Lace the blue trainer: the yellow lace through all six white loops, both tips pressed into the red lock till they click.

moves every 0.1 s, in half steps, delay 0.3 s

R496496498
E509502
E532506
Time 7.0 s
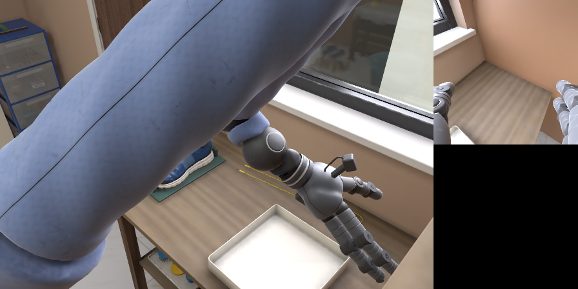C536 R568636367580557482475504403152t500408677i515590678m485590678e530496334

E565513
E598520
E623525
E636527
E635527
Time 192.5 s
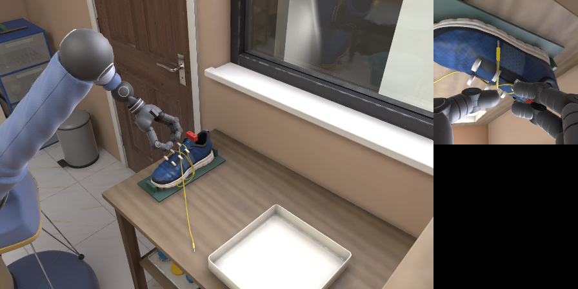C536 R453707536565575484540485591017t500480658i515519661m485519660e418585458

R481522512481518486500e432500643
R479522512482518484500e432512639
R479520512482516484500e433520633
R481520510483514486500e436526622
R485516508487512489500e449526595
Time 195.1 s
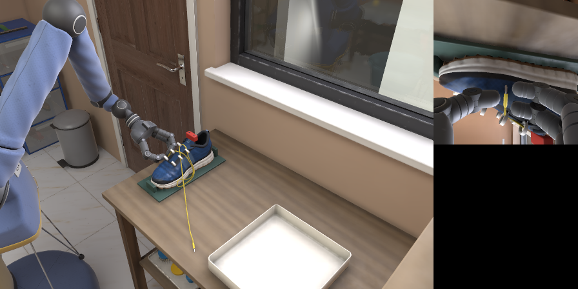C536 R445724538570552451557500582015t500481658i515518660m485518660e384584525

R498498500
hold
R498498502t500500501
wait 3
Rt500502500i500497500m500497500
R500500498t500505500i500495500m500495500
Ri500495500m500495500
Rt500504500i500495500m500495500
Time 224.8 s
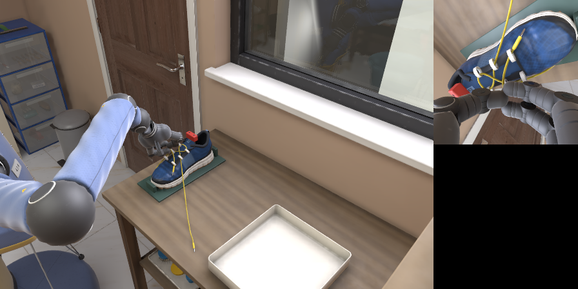C536 R449706528523581555407535487000t500492658i515506660m485505659e421626373

hold
R494500497
R491502493
R493504491
R495506491
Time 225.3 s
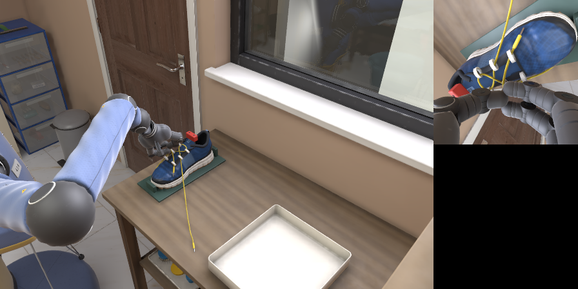C536 R449706528523581555407535487000t500492658i515506660m485505659e421626373

R495508491
R497508492
R501508494
R503508494
R502508496
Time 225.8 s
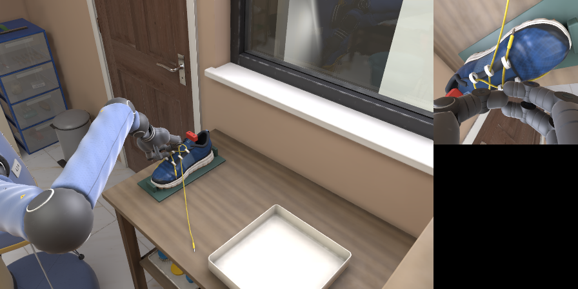C536 R448709525523580555407535487000t500492658i515506660m485505659e420629370

R502508496
R500504498
hold
hold
hold
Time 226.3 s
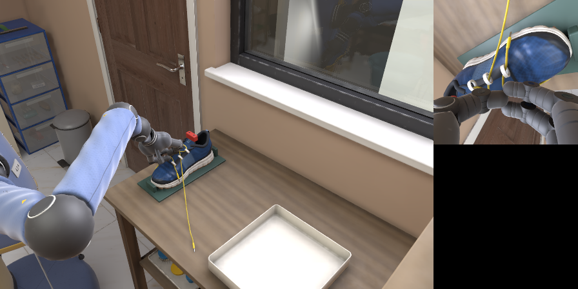C536 R450711524523581555407535487000t500492658i515506660m485505659e421631369

hold
hold
Rm500496498
Rt500501498i500500498m500501499
Rt500494500i500507500m500508500
Rt500490501i500511501m500512501
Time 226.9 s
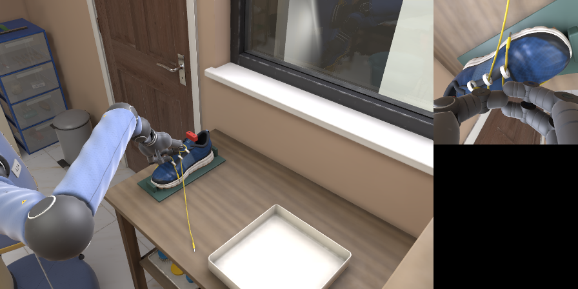C536 R450711524523581555407535487000t500492658i515506660m485505659e421631369

Rt500490502i500511501
Rt500494501
Ri500503500
hold
hold
hold
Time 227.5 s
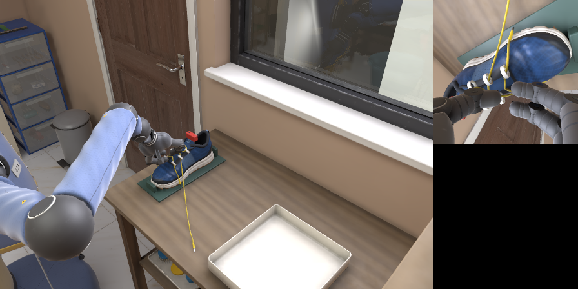C536 R449711524523581555407535487013t500482659i515517660m485517660e421631369

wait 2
R498486502t500498500i500502500m500502500
R498474502
R496470502
R498474500500498502500e491496491
R509494491502486516500e493526475
R516516482506474533500e500558466
R523528474510468539500e506568466
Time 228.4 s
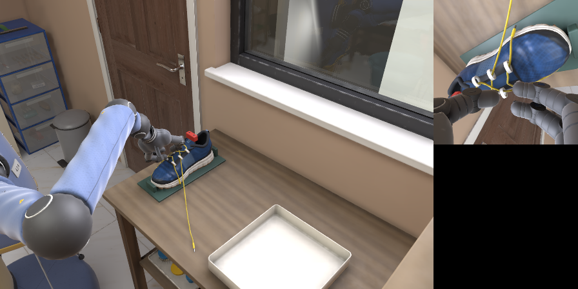C536 R449708524523581555407535487016t500480658i515519660m485519660e420630369

R523526476514466540500e510560479
R521526478516466540500
R519528478518468538500
R521528478522470539500
R521528478524472539500
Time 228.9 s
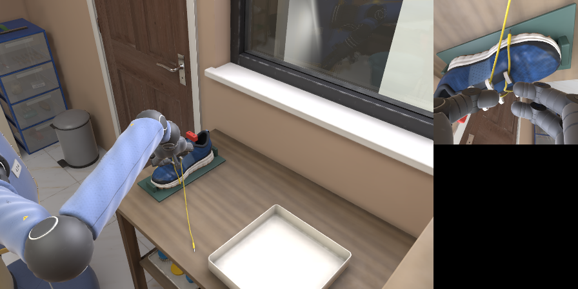C536 R453711519487578561406510467017t500480658i515519660m485519661e420641363

R519530478526472537500
R516530480526474535500
R514524483521480529500
R509518489516488522500
R503506494509494511500
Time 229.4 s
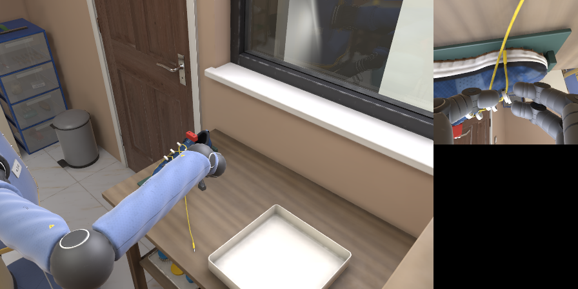C536 R458719513445553565420488442017t500480658i515519660m485519661e428653367

hold
R496496502500500500500
hold
hold
hold
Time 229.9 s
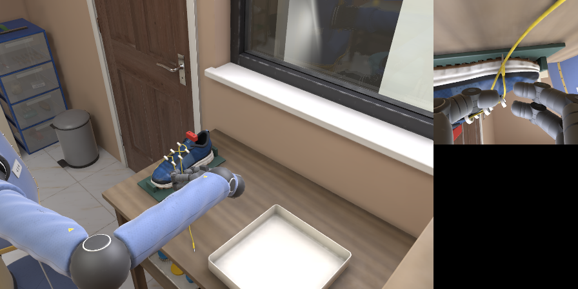C536 R460723510431534563429483431017t500480658i515519660m485519661e433661370

R493496505498506486500t500501500i500499500m500499500
R489496507495510473500e477466475
R485494504494512467500e471466473
R485494506494512467500i500499500
R487496507494512467500e474496467
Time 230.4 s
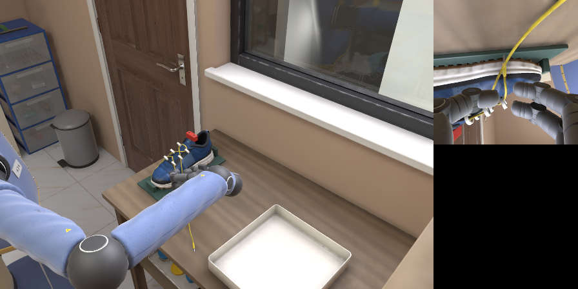C536 R460723510435539565426487434016t500480658i515519660m485519660e432660369

R487498507493512469500e477510469
R487502509495510475500
R489504511498506486500
R491502509499502494500
hold
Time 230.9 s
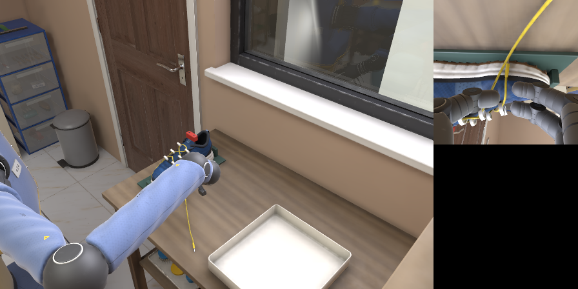C536 R457723512457559568418507443015t500480658i515518660m485518660e424656361

hold
hold
R496498504
R495500506
R495502506500500498500
R493502505
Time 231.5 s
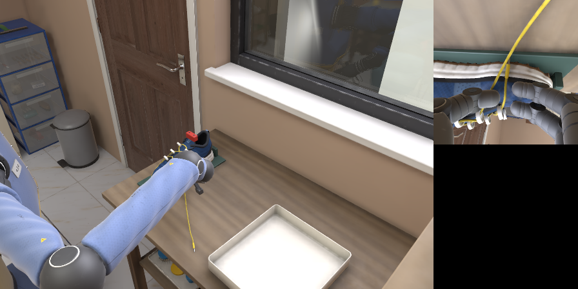C536 R456724513461561569418510444015t500480658i515518660m485518660e423657360

R493500505
R498496502
hold
hold
hold
hold
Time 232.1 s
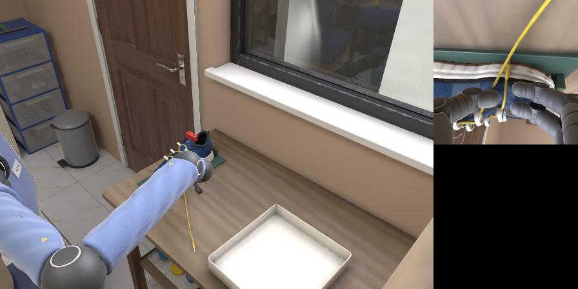C536 R456725514461562569418510444015t500480658i515518660m485518660e423657360

hold
R496498502t500501500i500499501m500498500
R496500504t500505500i500495500m500495499
hold
R495500506t500504500i500496501m500495500
R495500506t500504500i500496501m500495500
Ri500496501
Rt500504500i500496501m500495500
R497500506t500504500i500496501
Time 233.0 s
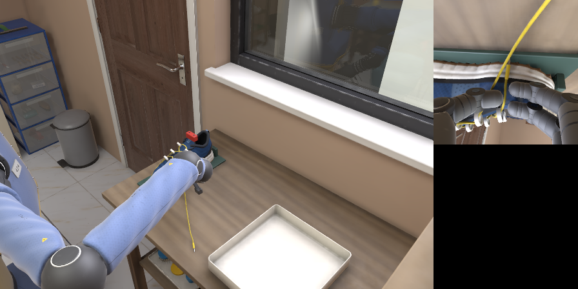C536 R456725514461562568418510444006t500485658i515513659m485513660e424657360

Rt500504500
Rt500501499i500499499m500499499
Rt500504498i500497498m500496498
Rt500506496i500495497m500494497
R496494496t500505497m500495498
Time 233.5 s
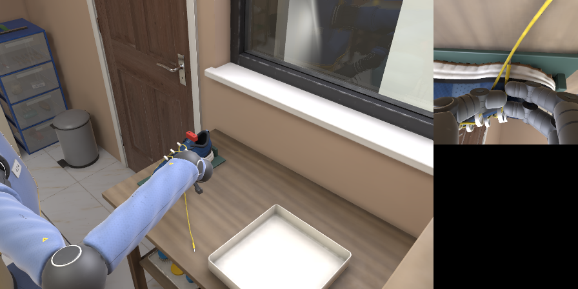C536 R456725515461562569418510444000t500490658i515508660m485507660e424657360

R499488490
R500482486t500504498i500498499m500496499
R498482484t500502499i500500501m500498499
R496484483t500501500m500498500
R494484483
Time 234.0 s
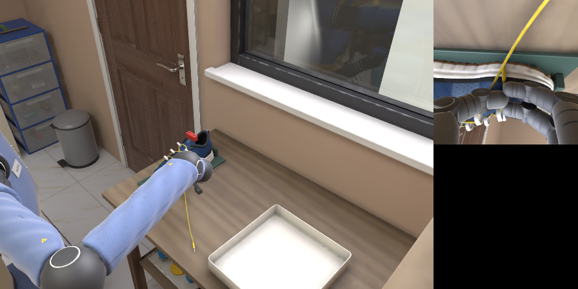C536 R456724514461561569418510444000t500492657i515505658m485506659e423657360

R495486487
R497490492t500502499
Rm500498499
hold
hold
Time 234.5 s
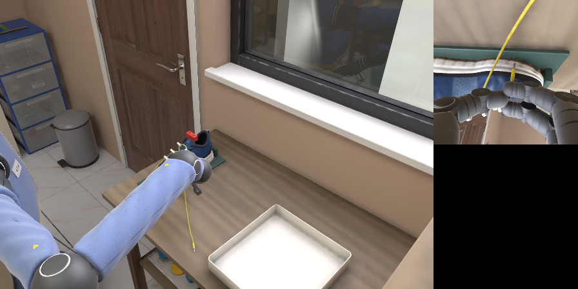C536 R455721509461561569418511444000t500492658i515505659m485505659e420657356

hold
R496496498498500498500
R496494496494500495500t500504498i500498499m500497498
R497492494491500493500m500496498
R497490492487500489500
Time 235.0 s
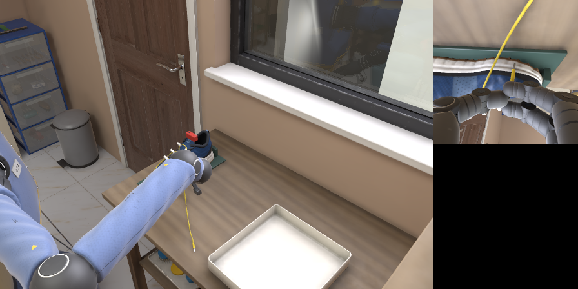C536 R455720508461562569418510444000t500492658i515505659m485505660e420657356

R497488488484500484500i500498499
R496486485480500482500t500505497i500497498
R496484481476504481500e495454511
R496484479474510481500t500506496i500496498m500494497e491452509
R496484479476518483500t500507496m500493497
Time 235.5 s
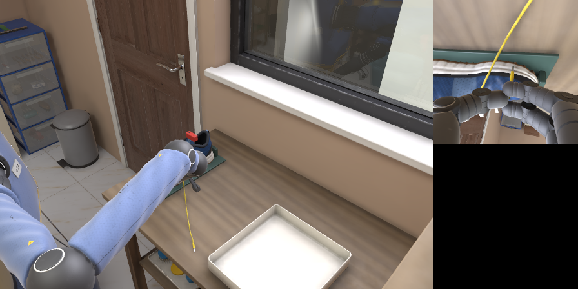C536 R455719506467571563419513443000t500492658i515505659m485506660e419653357

R496486481479526488500t500508495i500495497m500492496
R496490485485532492500t500509494i500494497m500491495
R495492487491534495500t500510493i500493496m500490494
R494492485492534497500
R494494481492532499500
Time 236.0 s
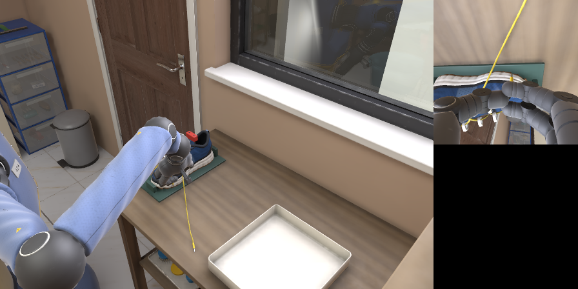C536 R455716500486586549414514452000t500493658i515504658m485505660e416643358

R495496473486532500500e490486497
R494500465479528504500e497474508
R493502459473522505500e504462521
R493506455469516507500
R493506451467512508500
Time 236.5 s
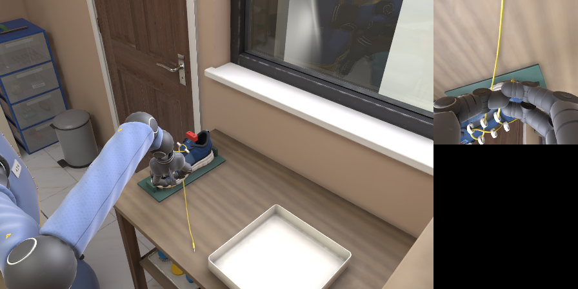C536 R455715494503590543403513480000t500493658i515503658m485505660e413642355

R492508447465512508500
R493510441465512506500e508452539
R494510431469510507500e493444529
R495512421477506504500e481476494
R496514413488502503500e474514463
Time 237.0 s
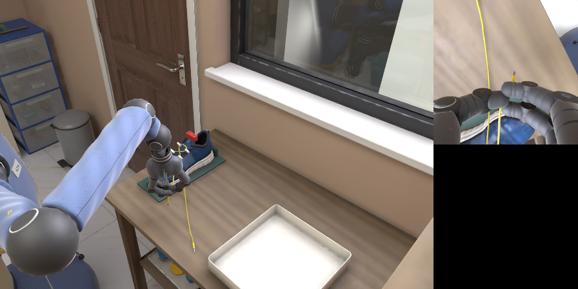C536 R454718480502599517400503494000t500493658i515503658m485505660e416631363

R497516417e465524450
R498514427e461516453
R497510441e466510464
R497506453e471508469
R498504468t500509494i500495497m500491495e480508480
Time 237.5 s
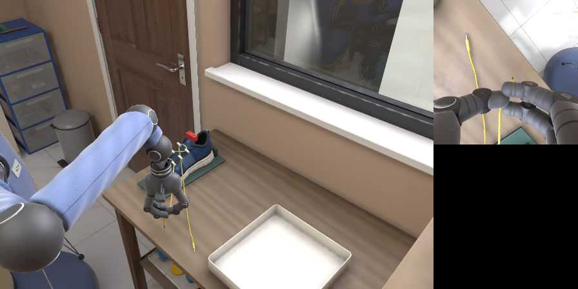C536 R454722458499600501400499499000t500493658i515503658m485505660e409628359

R498502480t500505497i500497499m500494497e487506487
Rt500504498i500499500m500495498
hold
R498498502i500498499
hold
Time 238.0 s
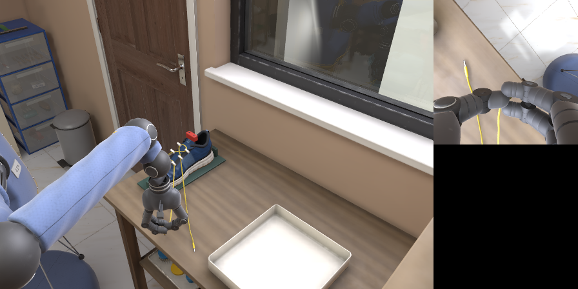C536 R454725446499600501400499499000t500493658i515503658m485505660e402630351

hold
hold
hold
hold
hold
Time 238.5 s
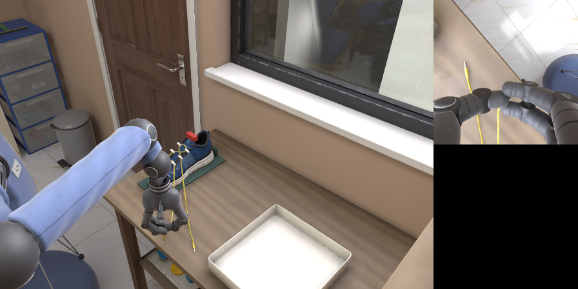C536 R454725446499600500400499499000t500493658i515504659m485505660e402629351

R498496500
R495494493
R489494489e487504489
R491494493
hold
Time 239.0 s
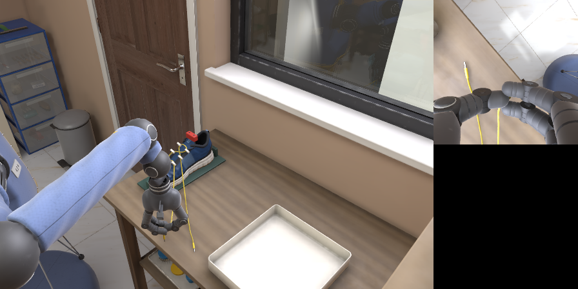C536 R454725446499600500400499499000t500493658i515504659m485505660e402629351

hold
hold
hold
hold
hold
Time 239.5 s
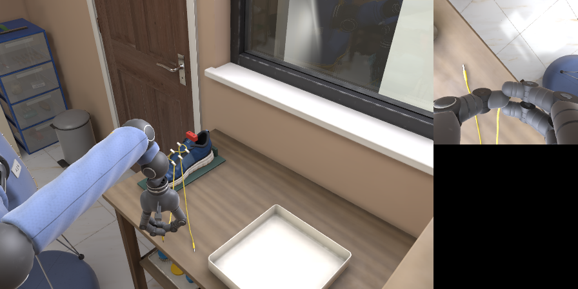C536 R453724444499600500400499499000t500493658i515504659m485505660e400629350

hold
hold
hold
hold
hold
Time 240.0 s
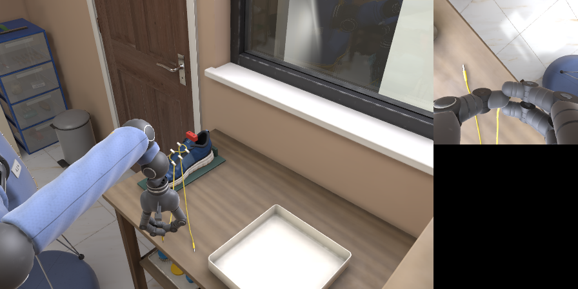C536 R453724444499600500400499499000t500493658i515504659m485505660e400629350

R502496500498500498500
R508492499499502494500
R516488498499502492500
R523484496499502490500
R533478496500502486500
R541474495498502482500
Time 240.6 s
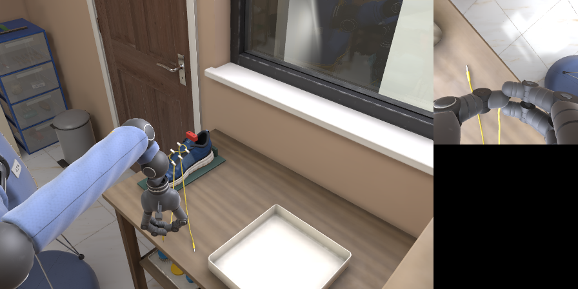C536 R454723444502600500400502499000t500493658i515504659m485505660e400629350

R547472493496502477500e492494497
R549470495496502477500t500505497i500497498m500495497
R547470495498502478500t500506496i500496498m500494496
R543474495498502480500t500508495i500495497m500493496e501518490
R535478494498502484500i500494497m500492495
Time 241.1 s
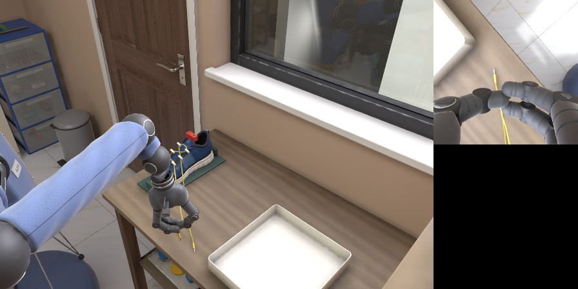C536 R466718442517598498402517501000t500493658i515504659m485505660e399627350

R528482497500502486500t500510493i500493496m500491494
R518486498499500490500t500507496i500496498m500493496
R510490499499500494500t500505497i500498499m500495497
R504494500
R500496502500500498500
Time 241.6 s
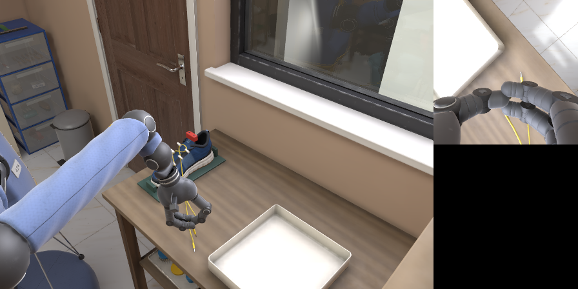C536 R477712441532595497405532502000t500493658i515503659m485505660e399628349

R498498502500500498500
hold
hold
hold
hold
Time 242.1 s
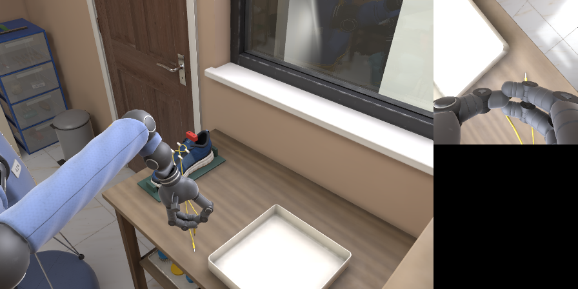C536 R478712441534594496406534502000t500493658i515504659m485505660e399628349

R496496500
hold
R492498503500498502500
R485500504500496504500
R477502507497494508500
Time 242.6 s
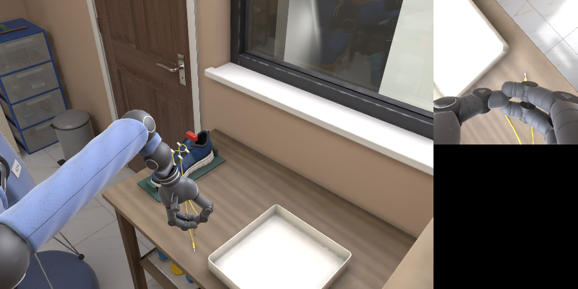C536 R478712441534594496406534502000t500493658i515504659m485505660e399628349

R469506509497490512500
R458510511498486514500e500500502
R450512513498484518500e498496502
R442512516498482520500e502494504
R440516517498480522500t500507496i500496498m500494496e504496504
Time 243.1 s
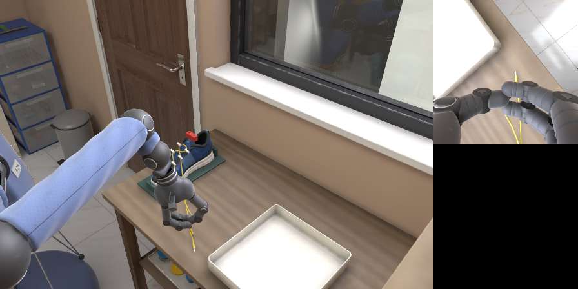C536 R472713442527596497404527496000t500493658i515504659m485505660e399628350

R442518514498478522500t500508495i500495497m500493496
R451520509498476518500t500509494i500494496m500492495
R476520499497474508500t500510493i500493496m500491494
R499520490496472500500t500509494i500494497m500491495
R510518485496472496500t500505497i500497499m500494497
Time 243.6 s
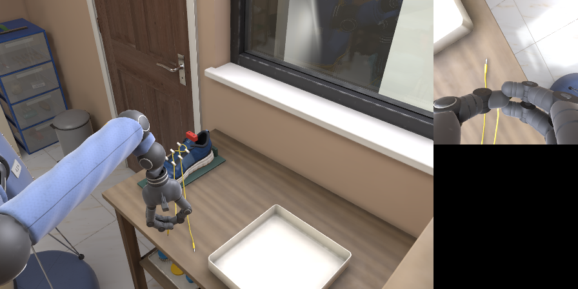C536 R457719446510599498403509477000t500493658i515503659m485505660e399625352

R512516485496476496500t500506496i500497498m500493496
R511516487494480495500t500508495i500495497
R507516491496486496500t500507496i500496498
R502512496498492496500t500505497i500498499m500495497
R498508500
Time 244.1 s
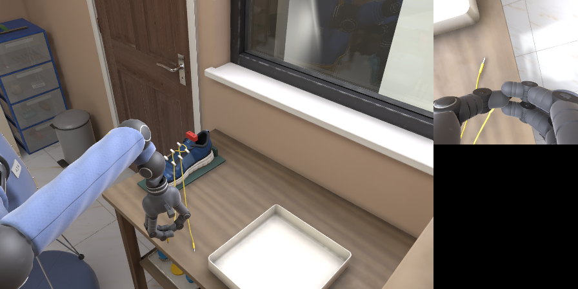C536 R458724443511599497412508454000t500493658i515503659m485505661e400630349

R498504502
Ri500497498
hold
hold
hold
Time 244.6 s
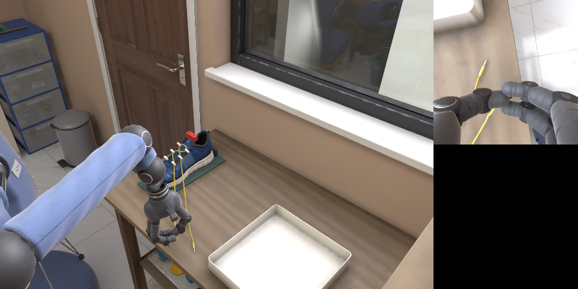C536 R459728442513599496414510449000t500493658i515504659m485505661e400632349

hold
R496508504500498502500
R495520508500498504500e514522500
R492522513501500506500e520528502
R490520517501500506500
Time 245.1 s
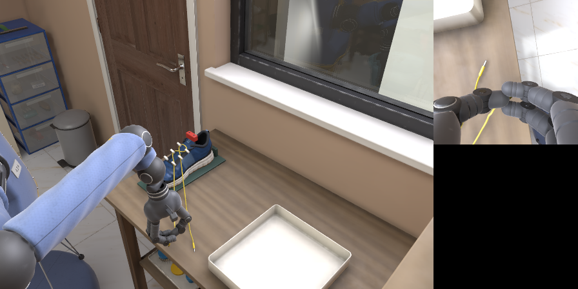C536 R459728442513599496414509449000t500493658i515504659m485505661e400632349

R488516519501500506500
R486514521503500506500
R485514523503500506500
R485514523503500506500
R485512523503500506500
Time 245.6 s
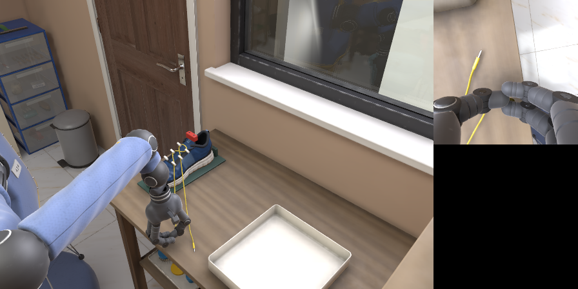C536 R457734446507600497414505449000t500493658i515504659m485505661e405634351

R485510523501500506500
R488508519501500506500
R490504513
R493500507
hold
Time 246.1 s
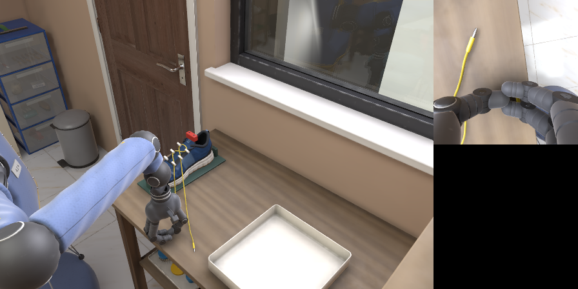C536 R453739452501600499414500449000t500493658i515504659m485505661e408633355

hold
hold
hold
hold
hold
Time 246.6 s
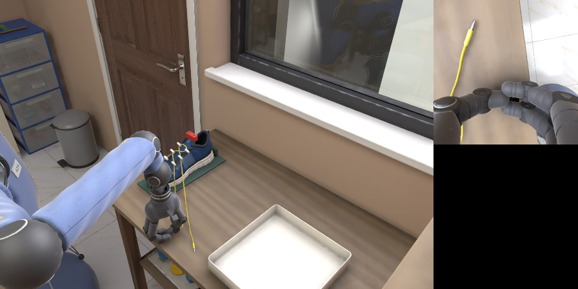C536 R452739453500600499414500449000t500493658i515504659m485505661e409633356

hold
hold
R500494500500498500500
R502490498500494500500
R507482495500488498500e492498495
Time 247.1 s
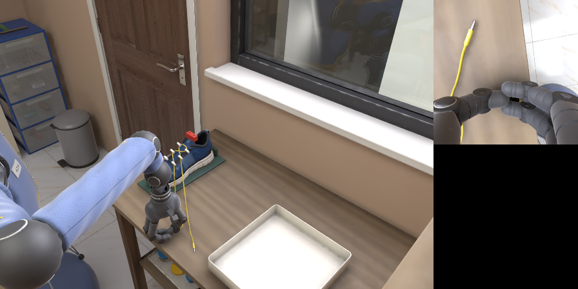C536 R452739453500600499414500449000t500493658i515504659m485505661e409633356

R509476493498484496500e491494493
R513470491498478496500e491494493
R515466490498472496500
R515466488497468494500
R514468485495466491500
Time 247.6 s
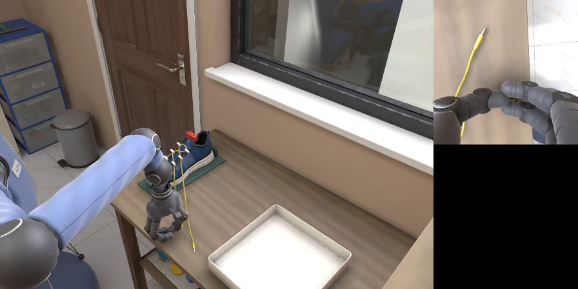C536 R454735451502600499420501440000t500493658i515504659m485505661e408632355

R514474485495466491500
R512478485495466493500t500507496i500496498m500493496e487500490
R510480485493466493500t500506496m500494496e489500491
R508482485493466491500m500493496e487504487
R508484485493464491500t500508495i500495497m500492495e485502486
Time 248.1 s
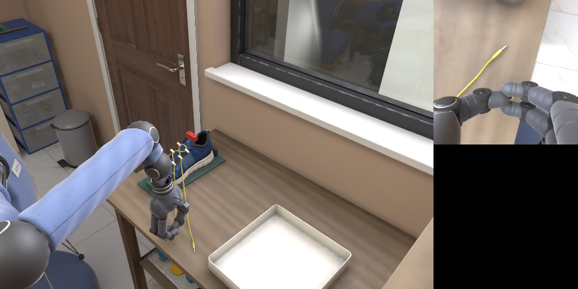C536 R459728447508600498442503418000t500493658i515504659m485505661e405631353

R506486483491466493500t500509494i500494496m500491495e487500489
R508484485491470493500t500510493i500493496m500490494e489500491
R507486489493474493500t500511493i500492496e487500489
R505490492494480495500t500508495i500495497m500492495e491502491
R500494496496488498500t500507496i500496498m500493496e497506494
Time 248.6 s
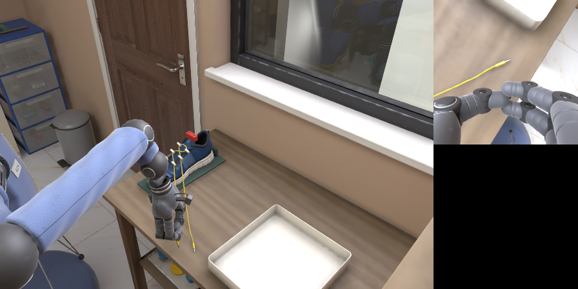C536 R462724443516599495472500404000t500493658i515503659m485505661e401630351

R500496500t500505497i500498499m500494497
hold
hold
hold
hold
